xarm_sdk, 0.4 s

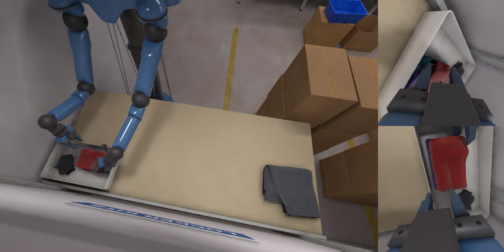R 628 -182 177, 13 17 -98, 99 0 14, 45. L 734 -31 92, 34 -59 -74, 37 -64 68, 46. Base. Camera 848 526 1186, -41 -7 -91, -18 98 0
right.set_servo_cartesian([627.9, -182.0, 177.2, 172.1, -9.7, 91.5])
right.set_gripper_position(406)
left.set_servo_cartesian([734.1, -31.5, 92.4, 137.3, 0.0, 30.0])
left.set_gripper_position(416)
base.move(0.0, 0.0, 0.0)

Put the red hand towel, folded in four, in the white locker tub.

right.set_servo_cartesian([628.1, -181.8, 177.2, 172.1, -9.7, 91.5])
left.set_servo_cartesian([740.6, -42.1, 77.6, 137.9, 0.1, 30.3])
base.move(0.0, 0.1, 0.0)
